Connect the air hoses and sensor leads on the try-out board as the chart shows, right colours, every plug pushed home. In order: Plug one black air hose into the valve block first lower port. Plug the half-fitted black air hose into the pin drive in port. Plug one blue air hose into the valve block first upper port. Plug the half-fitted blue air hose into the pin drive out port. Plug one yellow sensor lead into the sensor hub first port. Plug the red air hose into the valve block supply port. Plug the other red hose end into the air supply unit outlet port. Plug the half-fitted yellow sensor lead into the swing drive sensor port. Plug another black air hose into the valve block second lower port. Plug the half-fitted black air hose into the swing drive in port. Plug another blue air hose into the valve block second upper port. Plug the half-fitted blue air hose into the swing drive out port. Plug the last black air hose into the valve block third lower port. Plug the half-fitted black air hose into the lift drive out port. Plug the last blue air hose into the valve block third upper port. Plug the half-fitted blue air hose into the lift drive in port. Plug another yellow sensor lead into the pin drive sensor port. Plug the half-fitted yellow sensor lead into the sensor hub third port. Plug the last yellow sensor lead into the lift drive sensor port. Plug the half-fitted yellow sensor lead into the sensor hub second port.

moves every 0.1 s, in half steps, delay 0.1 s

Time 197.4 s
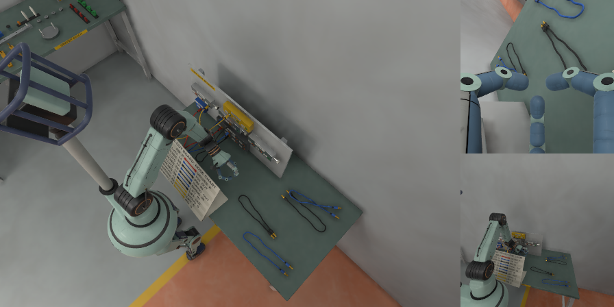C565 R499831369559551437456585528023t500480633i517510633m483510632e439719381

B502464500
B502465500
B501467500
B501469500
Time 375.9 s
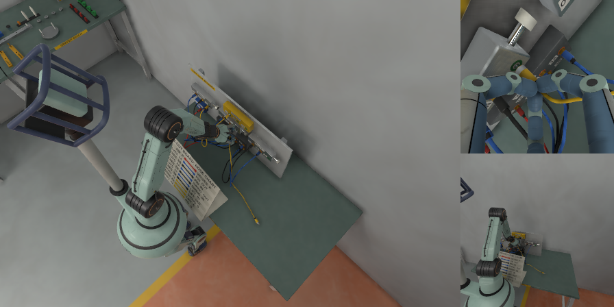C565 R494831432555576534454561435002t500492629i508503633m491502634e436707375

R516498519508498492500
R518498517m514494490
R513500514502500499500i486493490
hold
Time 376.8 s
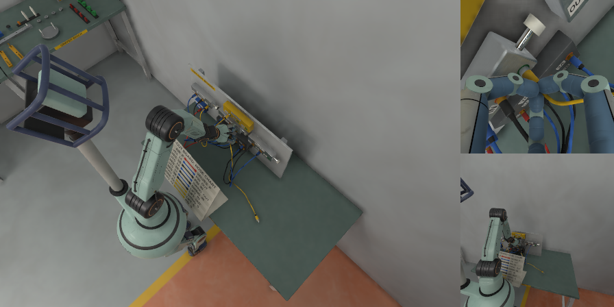C565 R495831433558572538458566438001t500493629i508504633m491504634e437708376

R498500500
R498500500
Rt500499499i491496492m509497492
R500498500t500493501i501502496m500503496
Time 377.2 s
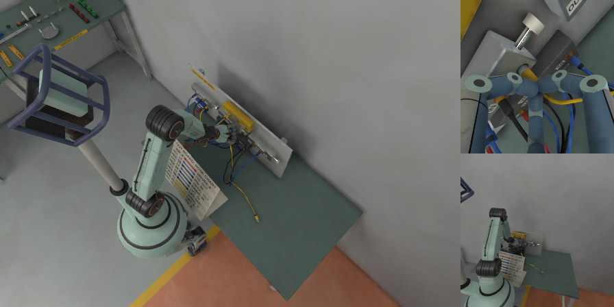C565 R495831433558572538458566438001t500492630i508503634m491502634e437708375

R500498500t500489503i508506499m493507499
Rt500490503i509507499m492508499
Ri508506501m492506501
Ri504503500m496502500
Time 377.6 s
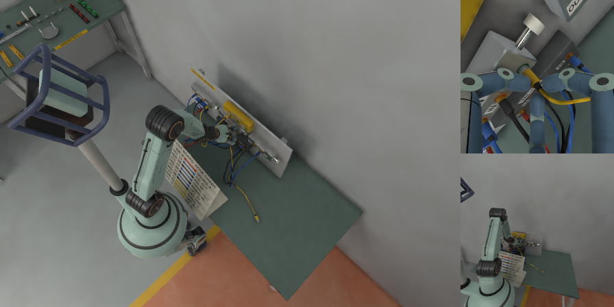C565 R495831433558572538458566438022t500481633i517509632m483510632e437708375

Ri501501500m499500500
hold
R497494497
R493488496
R487478495
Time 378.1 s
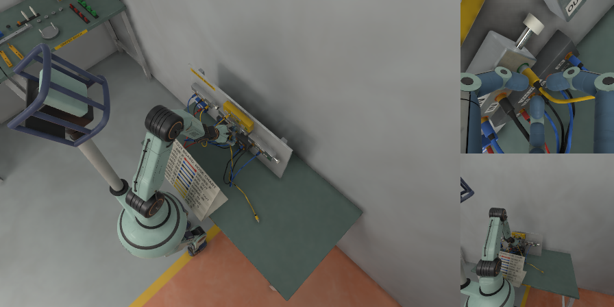C565 R494830432558572538458566438023t500480633i517510632m483510632e436707374

R484472492
R482468489
R482472489
R489482493
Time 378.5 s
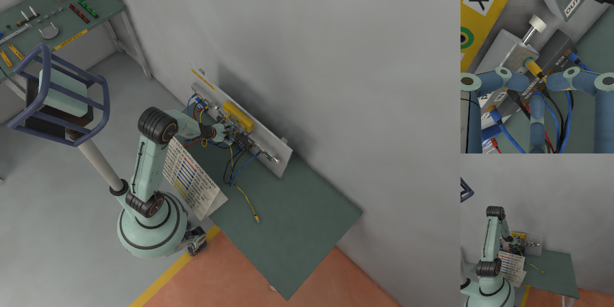C565 R490823430558572538458567438023t500480633i517510632m483510632e431702369

hold
hold
hold
R506490483501508502500
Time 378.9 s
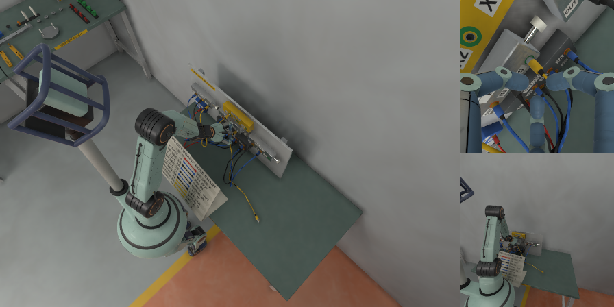C565 R490823430558572538458566438023t500480633i517510632m483510632e431702368

R512482462503518505500
R518482437502526507500
R524490422499528506500
R527502410490528506500
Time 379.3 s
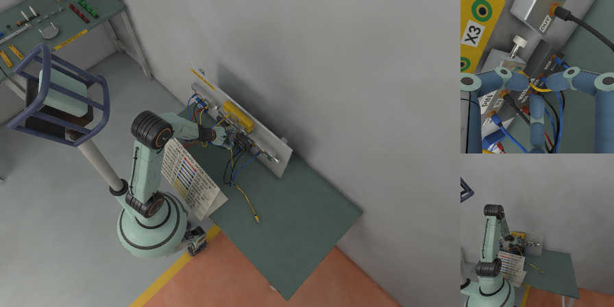C565 R494819417561574529445565447023t500480633i517510632m483510632e429698362

R526514408484526506500
R526524408480522505500
R524530405476520504500
R524532407474516506500
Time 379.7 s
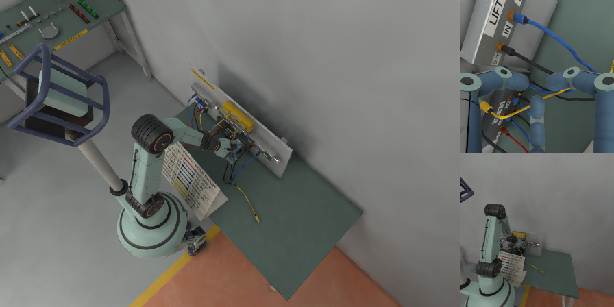C565 R500825394561579506433554449023t500480633i517510632m483510632e432698359

R525534409473514508500
R525540411471510509500
R525544411466504512500
R528550416464498513500
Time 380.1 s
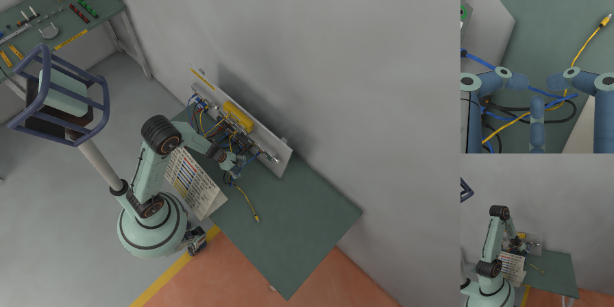C565 R505832377555582488428540443023t500480633i517510632m483510632e440702360

R529554421463494515500
R531558427462488519500
R532562430463484522500
R534566432467482523500
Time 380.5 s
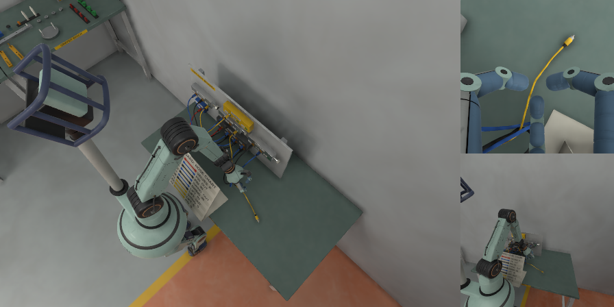C565 R511845360546583469430513430023t500480633i517510632m483510632e454711363

R533568434469484523500
R533566436471488524500
R532564440476494521500
R529566441483500518500
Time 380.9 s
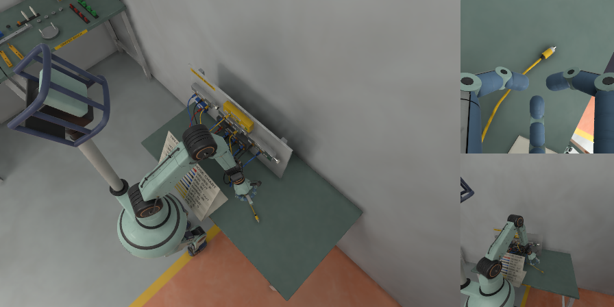C565 R518860345534583455436485424023t500480633i517510632m483510632e470725363

R526560449488504515500
R521552460491504512500
R516546471493504511500
R511534480496504507500
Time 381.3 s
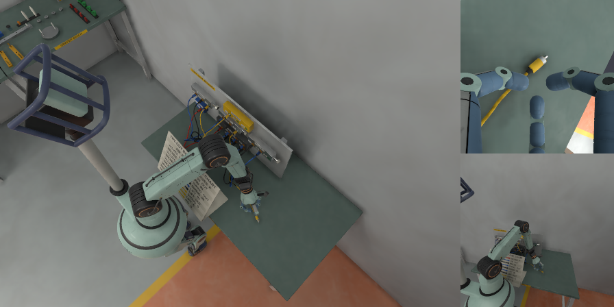C565 R522872336524582448436473428023t500480633i517510632m483510632e479737361

R507522487497502503500
R504512493
R500504498500500500500
hold
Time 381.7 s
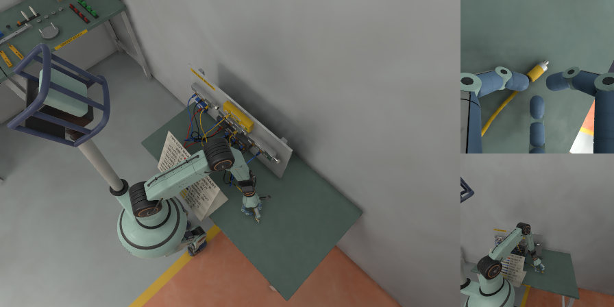C565 R523875334522582447436471429023t500480633i517510632m483510632e482741360

hold
R505502495500502500500
R510506492500504500500
R508512494
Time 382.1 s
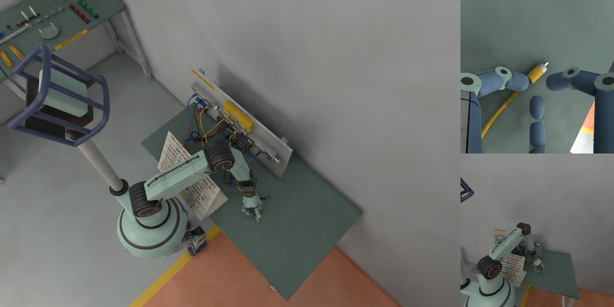C565 R524875333521582447435471430023t500480633i517510632m483510632e482741359

R502518499
R500518500
R500516500
R500510500
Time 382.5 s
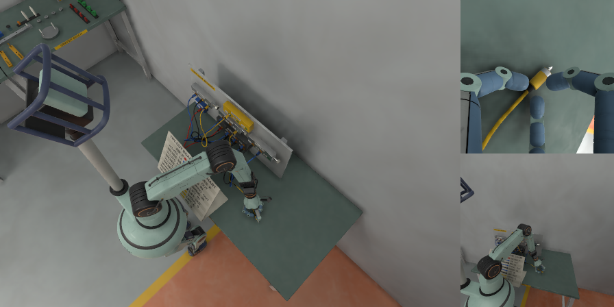C565 R525879333521582447435471430023t500480633i517510632m483510632e484745360

hold
hold
hold
R500508500
R502512500500502500500t500505500i496498500m504498500
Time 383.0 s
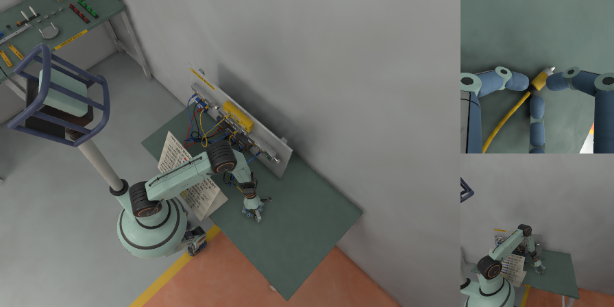C565 R525880333521582447435471430023t500481632i517510632m483510632e484746360

R500510500
Rt500504501
Rt500504500i496498500m503497500
Rt500504500i496498500m503497500
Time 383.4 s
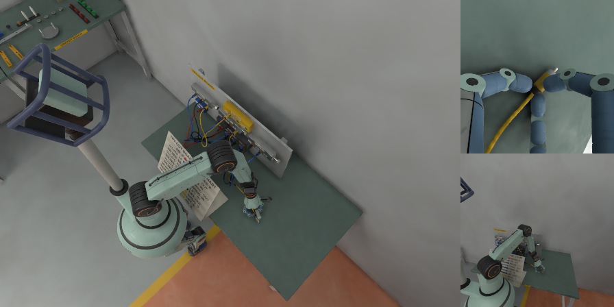C565 R525880333521582447434472430013t500486632i513508632m488508632e484746360

Rt500504500i500500501m503497500
Rt500504500m499499500
R500508498t500504500i500501501
Rt500499500i499501500m500499500
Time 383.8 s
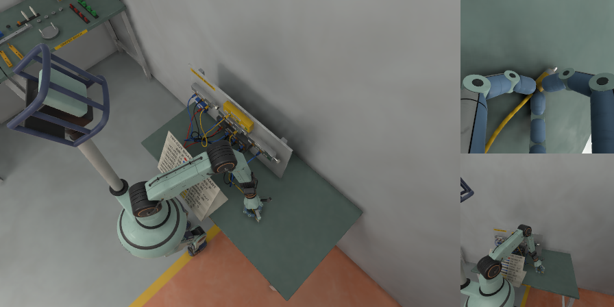C565 R525880333521582447434471430010t500490633i514507632m489508632e484746360

Rt500501498i496498498m503497498
Rt500502498i495497498m504496498
R500500498
R500492498i496498499
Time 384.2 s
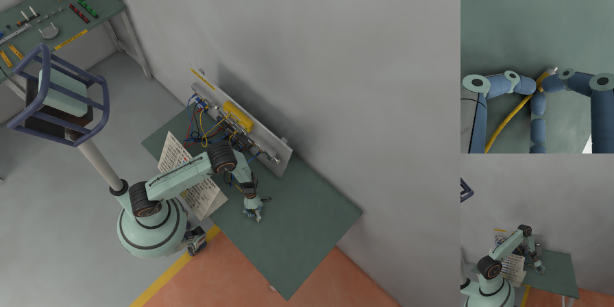C565 R525880333521582447434471430008t500489632i512506631m490507632e484746360

R500482498i497499499
R498476500i499500500m504497497
R498474500t500503498i498500499
R500472500t500502500i500500501m502498499
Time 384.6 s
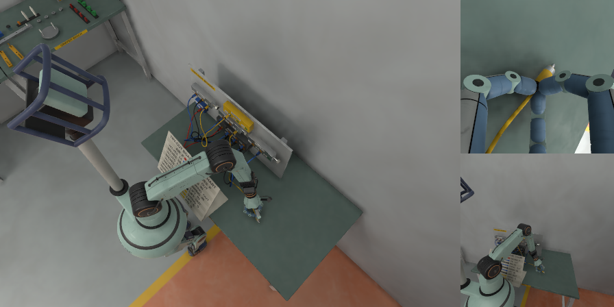C565 R525876333521582447434471430005t500490632i510505630m491506632e482742359

R500482500
hold
Rt500502499i499500500
hold
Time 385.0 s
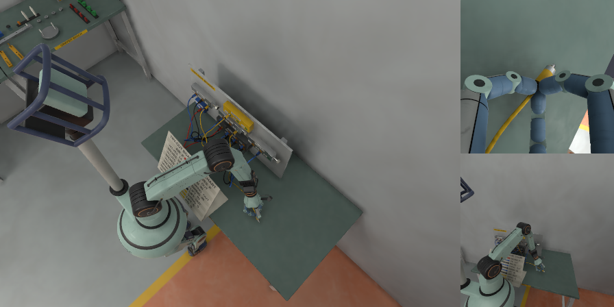C565 R525873333521582447434471430005t500491632i510505631m491507632e482740359

R500496500500502500500t500503498i498499499m504496497
R502482499495512495500i498499499
R502464500492526492500t500504498
R496448507488540491500m505496497
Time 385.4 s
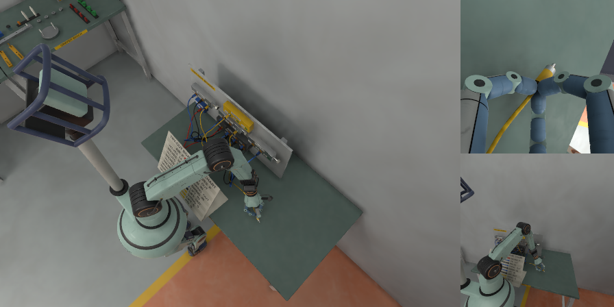C565 R525869333518580442427472438003t500491632i508505630m491507632e480739360

R489436512486552488500i498499499
R478432515486558490500t500505497i497498498m506494495
R470434519489564493500t500506496i496497497m507494494
R467442523493566496500t500507495i496497497m509493493
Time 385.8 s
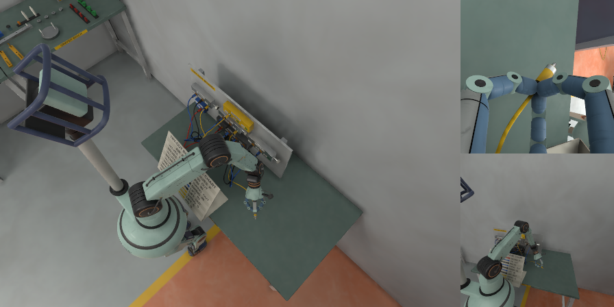C565 R519853336493573432405475482002t500492632i506504629m492507633e477735362

R467448525497566497500t500508495i495497496m510492492
R469454525498566500500i494496496
R471458526502566500500t500508494m511491491
R473466526504564501500
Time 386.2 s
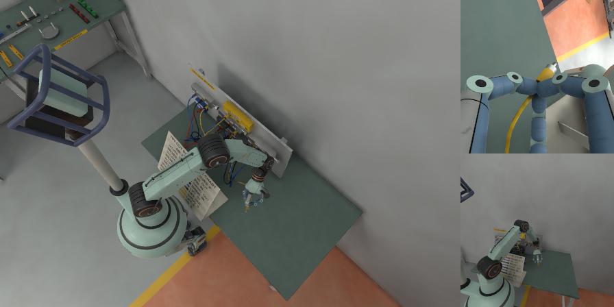C565 R512845341467573441406476523001t500492633i506504630m492507633e477734360

R477468527504566501500t500509494
R478468528506566501500
R482468529508564500500
R486470530508564500500
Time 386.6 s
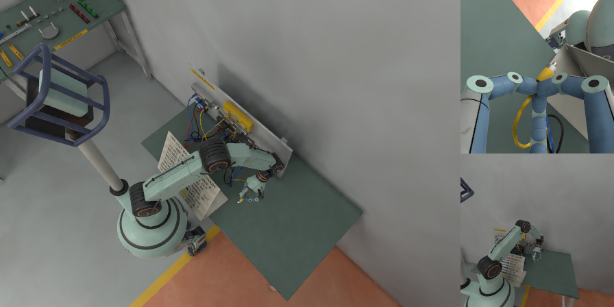C565 R507837349443576469430474566001t500492633i506504630m492507633e478732354

R488470530508566502500
R492472531508564502500
R496472532508564500500
R498470532506564500500
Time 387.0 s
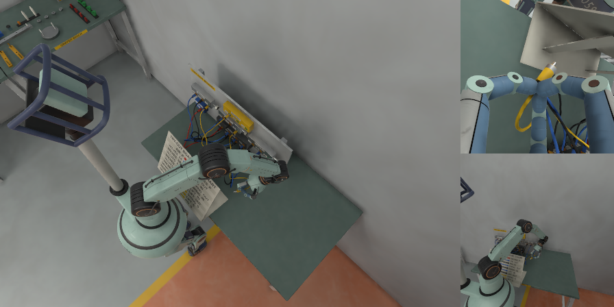C565 R505830357436577503468469590001t500492633i506504630m492507633e478728347

R498470531506564501500
R502472532507564504500
R504470534507566504500
R505468536505564503500
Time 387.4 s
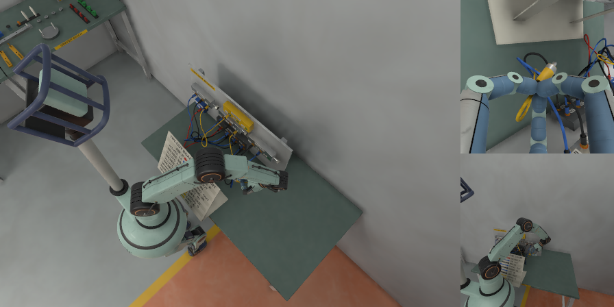C565 R506824366444574536513465593001t500492633i506504630m492507633e474722341

R505466538505564503500
R504466540505564505500
R504466542505564505500
R502464550505566505500
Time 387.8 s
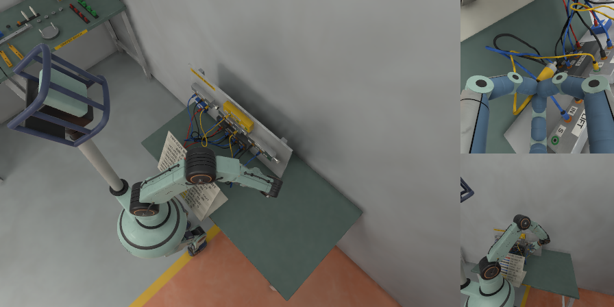C565 R507816376465571561555464575001t500492633i506504630m492507633e466713338

R499464553505564505500
R495464559505564505500
R490468562504562507500
R487470567507564512500
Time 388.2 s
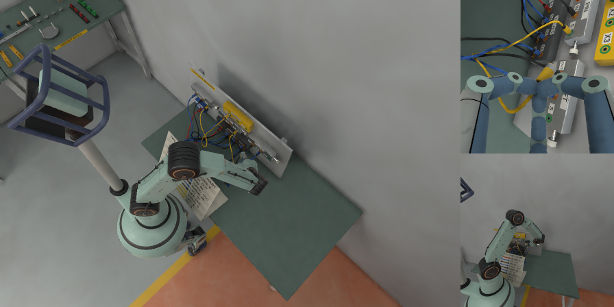C565 R507809388490568572582465545001t500492633i506504630m493507633e452703340

R486474569509564515500
R486482569511562521500
R485490568514562526500
R484498562515556529500
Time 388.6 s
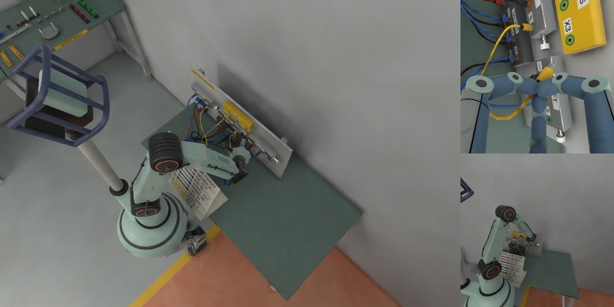C565 R505805403515563576598478499001t500492633i506504630m493507633e441698344

R484504556515550531500
R485508550513544528500
R488510540512534524500
R488510530509528521500
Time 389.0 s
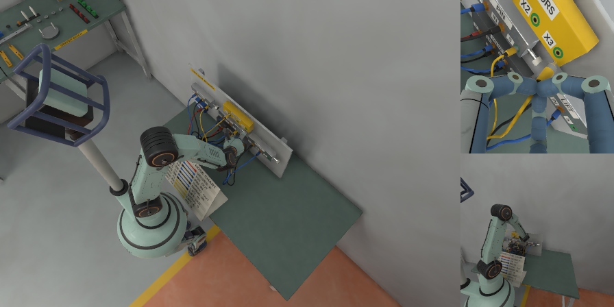C565 R502806415528560575593503463001t500492633i506504630m493507633e437697348

R490508522506522516500
R492506515505514512500t500508495i495497496m509492492
R494504509504508507500t500506496i496497498m508493494
hold
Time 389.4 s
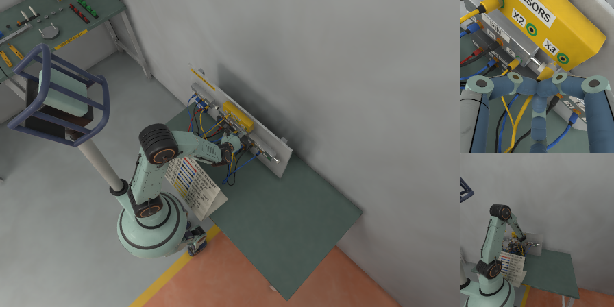C565 R500807417531560574589511455001t500492633i506504630m493507633e437697350

R500500502500502502500
Rt500507495i496497497m508493493
R500500500500500500500
hold
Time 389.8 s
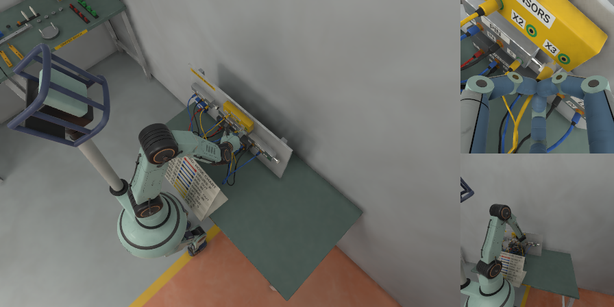C565 R500807418531560574588511454001t500492633i506504630m493507634e437697350

hold
R506502501501502504500
R512502503502504509500
R515502504503506511500
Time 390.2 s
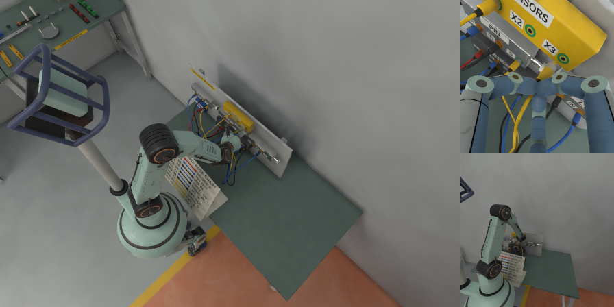C565 R502808418530561574586516452001t500492633i506504630m493507634e438698350

R515500504503506511500
hold
R502500500
R500500500500502500500
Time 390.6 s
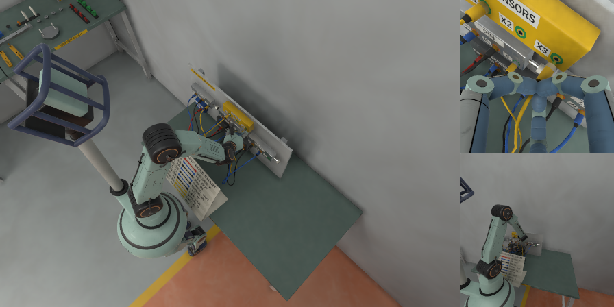C565 R503808418529561574585520451001t500492633i506504630m493507634e439698351

hold
hold
R501498502
R503498505
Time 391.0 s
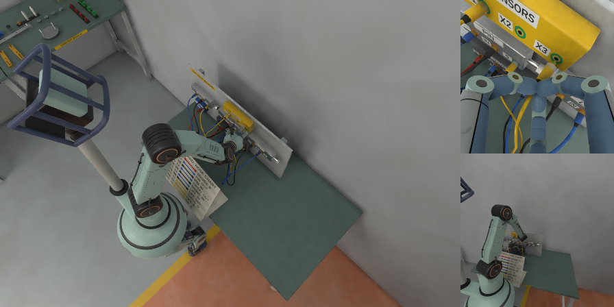C565 R504808419530561574584520450001t500492633i506504630m493507634e439698351

R505500505500498502500
R505500505
R506500508500500500500
R510500511t500508495i495497496m509492492
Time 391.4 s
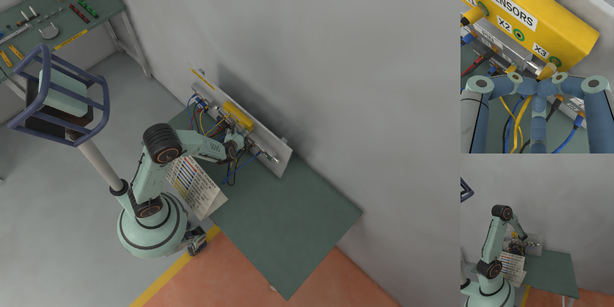C565 R504808420529561574585520450001t500492633i506504630m493507634e439699351

R515500514t500509494i494496495m510492491
R518500517i493496495m511491490
R520500520
R518500519
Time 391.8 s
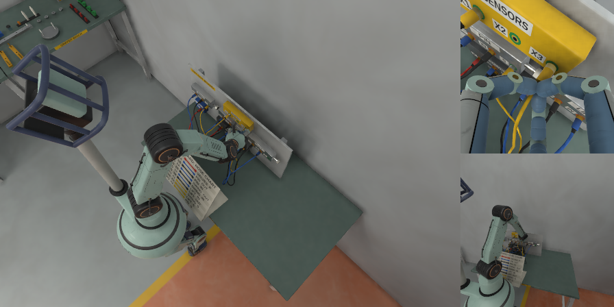C565 R506808421528561574585520450001t500492633i506504629m492506633e441700352

R516500517t500510494
R516502517
hold
hold
R508502508
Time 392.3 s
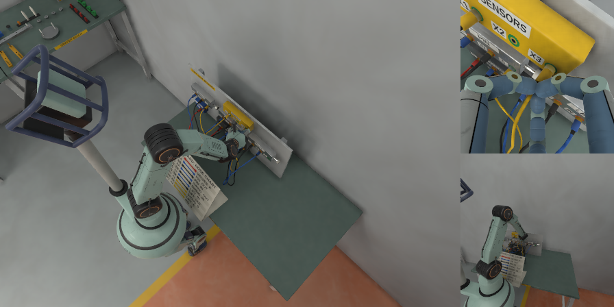C565 R506807421529561574585520450001t500491633i505503629m491506633e441700352

R501500502
R498500501
R498502500
Rt500505495i498498497m508494493
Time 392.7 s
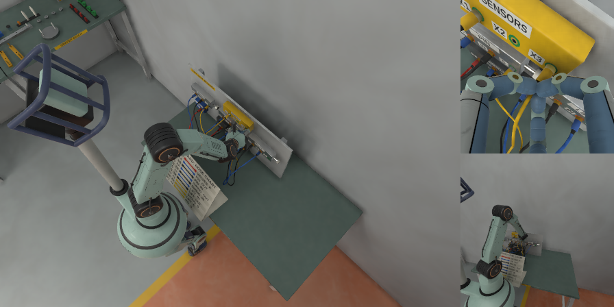C565 R506807421529561574585520450001t500492633i506504630m492507633e440699352

Rt500495498i505502500m499499497
R500500500t500489499i511505502m492503499
Rt500488500i510506503m491503500
Rm490504501
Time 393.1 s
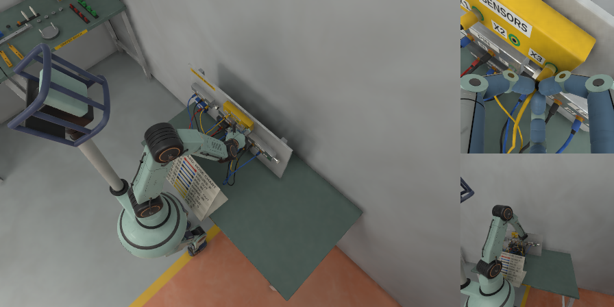C565 R506807421529561574585520450016t500483632i513508631m487508632e440699352

Rt500497501m496502501
hold
Rt500501500m501500500
R499494496i501500500
R498488491
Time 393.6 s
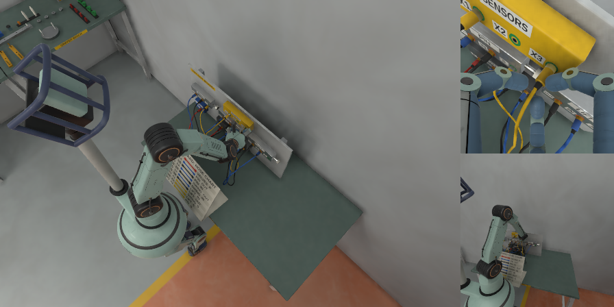C565 R505807421529561574584520450023t500480632i516510632m483510633e440699351

R498482485
R497476479
R496472474
R494474476
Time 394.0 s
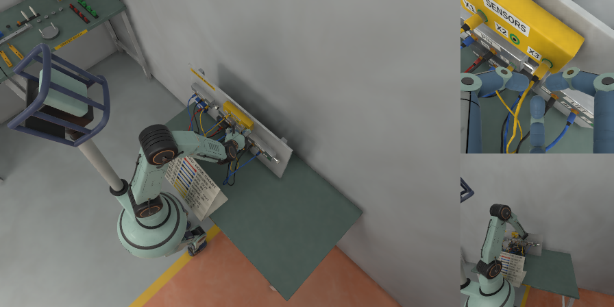C565 R505802416529561574585520450023t500481632i517510632m483510633e435696348

R496484484
R499494496
hold
hold
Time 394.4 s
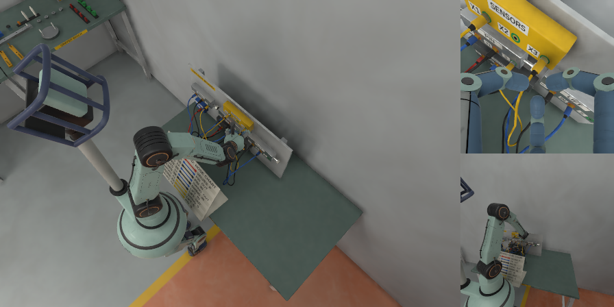C565 R504800414529561574584520450023t500481632i517510632m483510633e433695346

R490500498493490496500t500494500i505503500m495503500
R477498492484480492500t500489500i509505500m491505500
R466500489476470488500
R458502487473462485500
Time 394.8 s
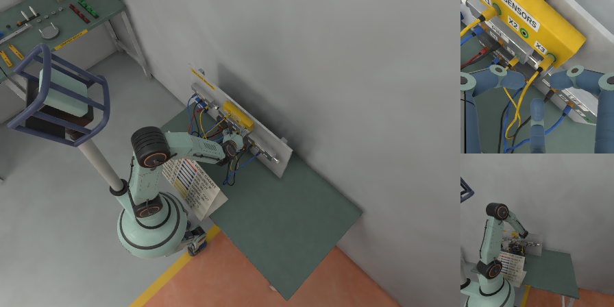C565 R500800413523567571591510461039t500472632i524514632m476514633e430694345

R454506488473456485500
R450510487472452489500
R446516486469452492500
R444518486468452496500
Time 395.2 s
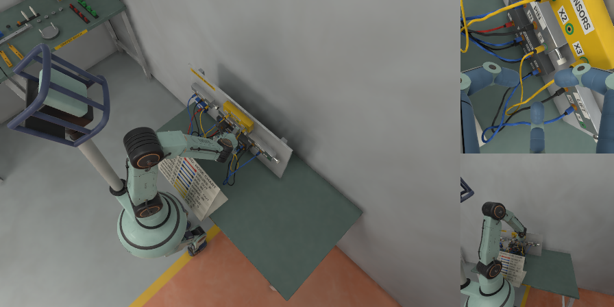C565 R489802410508579560600496493044t500470632i526515632m474515633e426693344

R442518485469450500500
R444520484470452503500
R443520481469454507500
R441520481466456510500
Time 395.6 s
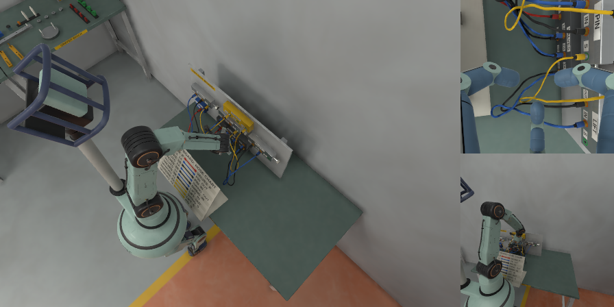C565 R475807406488591540595499530044t500470632i526515632m474515633e426693346

R441516479464460511500
R440516476464462513500
R442512475463466515500
R445510473461470517500
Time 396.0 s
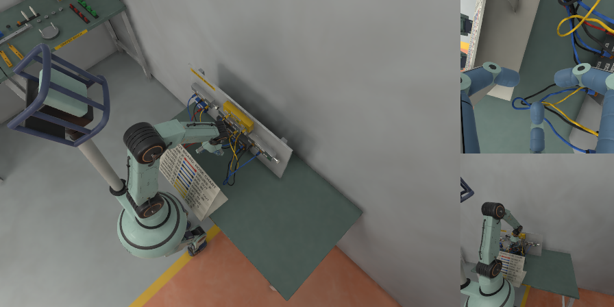C565 R461810399471596505581521555044t500470632i526515632m474515633e427694350

R449508474461474517500
R454508478463478515500
R461506482468484512500
R469502486473488510500
